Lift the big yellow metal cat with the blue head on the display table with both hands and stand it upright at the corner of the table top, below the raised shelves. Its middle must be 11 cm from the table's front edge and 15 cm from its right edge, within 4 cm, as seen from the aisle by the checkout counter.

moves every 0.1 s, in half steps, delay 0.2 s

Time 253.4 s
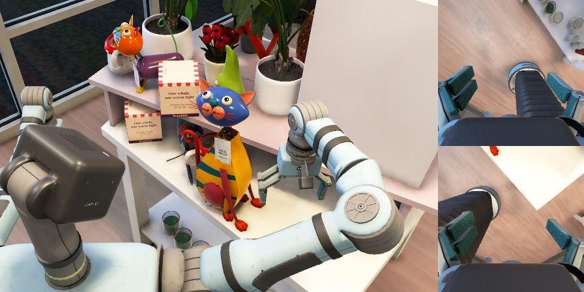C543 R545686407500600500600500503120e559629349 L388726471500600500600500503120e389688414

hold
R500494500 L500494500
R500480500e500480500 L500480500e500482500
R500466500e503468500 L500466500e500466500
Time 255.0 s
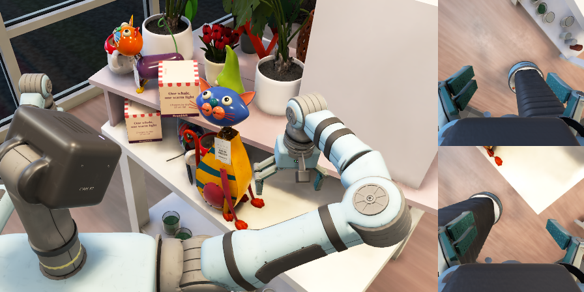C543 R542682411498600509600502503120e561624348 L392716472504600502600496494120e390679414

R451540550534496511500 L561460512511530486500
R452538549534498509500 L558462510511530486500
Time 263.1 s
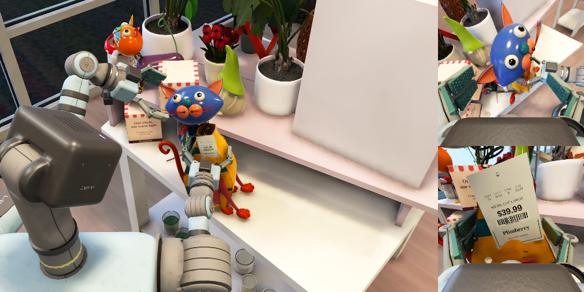C543 R497718481508500600600505492107e494732365 L466670476576560526517520403120e411669413

R474502500496484489500 L486490495496502515500
R478502498496486492500 L485490496498500516500
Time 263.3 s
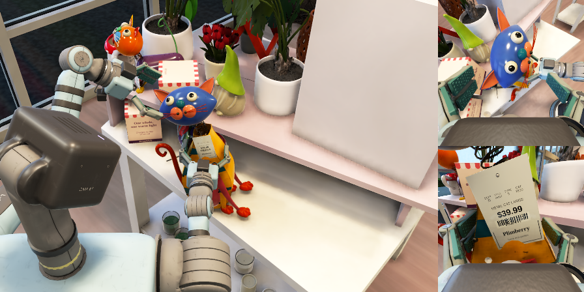C543 R494718481503502600600500497107e494732365 L464668475573564525515520403120e411667413

R484502498496490495500 L484490495499500514500
hold
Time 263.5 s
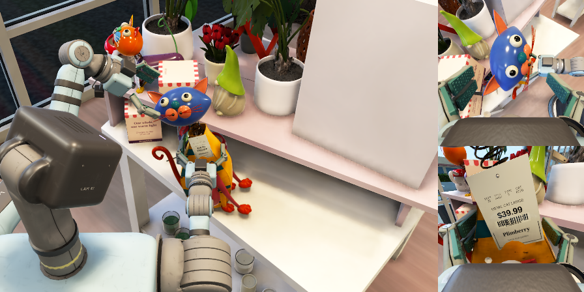C543 R492718481499503600600497501107e494732365 L463667475570567524514520403120e411665413

R497500500
L500498500
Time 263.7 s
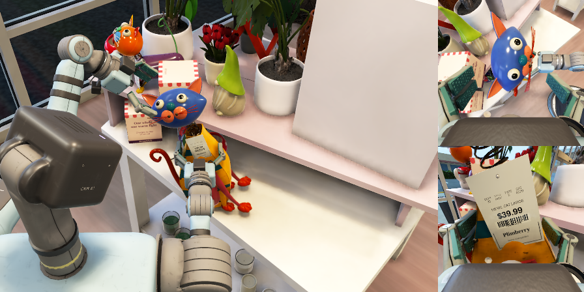C543 R491718481496504600600495504107e495732365 L462667474567570524513520403120e411662414

R500500500
hold
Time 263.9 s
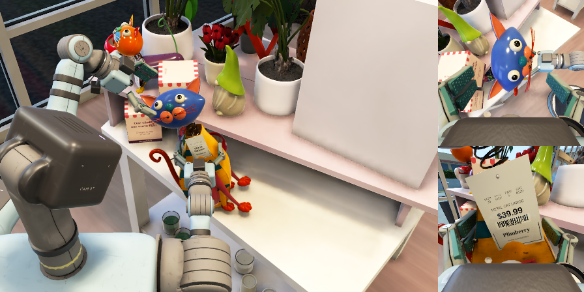C543 R491718481496504600600495504107e495732366 L462667474567570524513520403120e411662414

hold
hold
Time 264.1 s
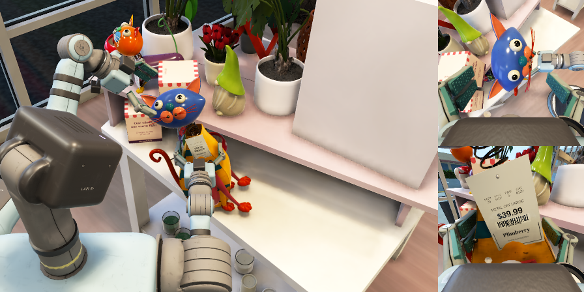C543 R491718481496504600600495504107e495732365 L462666474567570524513520403120e411661414

hold
hold
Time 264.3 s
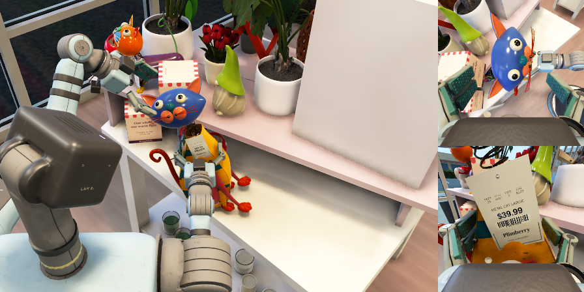C543 R491718481496504600600495504107e495732365 L462666474567570524513520403120e411661414

L518518506
L536536513
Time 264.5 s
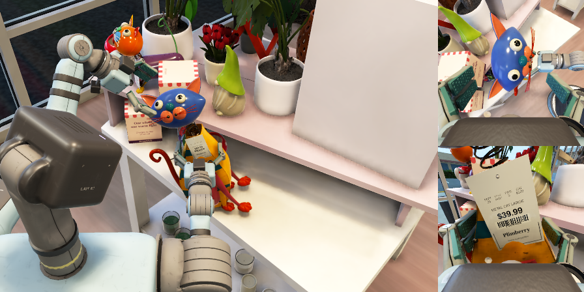C543 R491718481496504600600495504107e495732366 L462666474567570524513520403120e411661414

L542544515
L539542515
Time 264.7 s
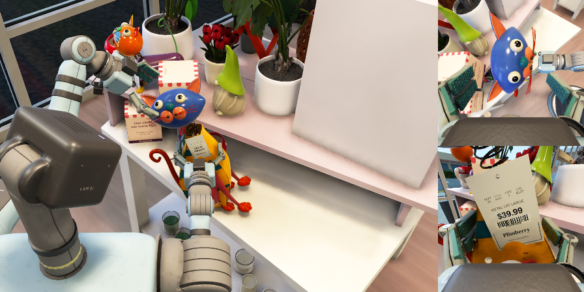C543 R491718481496504600600495504107e495732366 L464669475567570523513520403120e412662413

L537538514
L531532512
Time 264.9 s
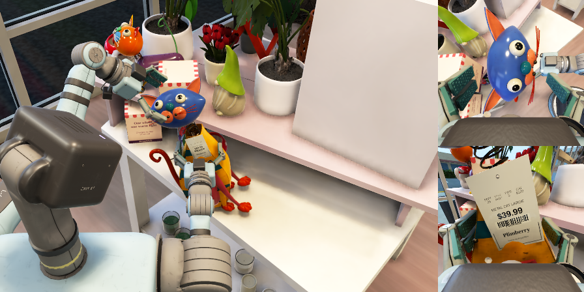C543 R491718481496504600600495504107e495732365 L470675477567570523513520403120e415661412

L521522509
L514516505
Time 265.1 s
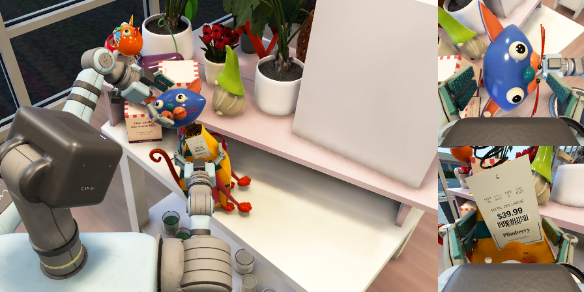C543 R491718481496504600600495504107e495732365 L473678478567571523512520403120e416660412

L508508503
hold
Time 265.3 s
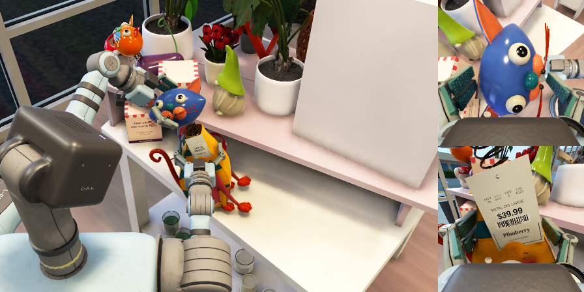C543 R491718481496504600600495504107e495732366 L475680479567570523513520403120e417659412

hold
L500498500500500500460
